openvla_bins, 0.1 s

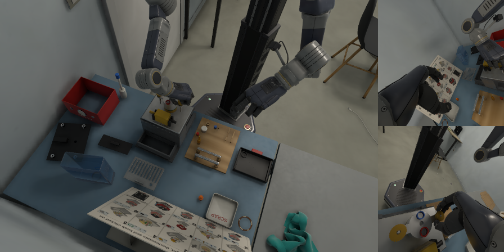R -35 -101 1017, -3 48 88, 94 -30 19, 22, tips 15 28 124, 24 65 125, 7 66 126, -10 40 66, -22 39 59. L 174 -49 780, -26 57 78, 84 -26 47, 64, tips 15 -7 125, 24 -86 126, 7 -86 126, -10 -41 66, -21 -39 59. Base. Camera 1068, 4 -48 -88

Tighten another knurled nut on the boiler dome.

128 128 128 128 131 133 51 128 128 128 127 129 128 128 128 128 128 128 128 128 128 128 128 128 128 128 128 128 171 128 128 128 128 128 128 128 128 128 128 128 128 128 128 128 128 128 128
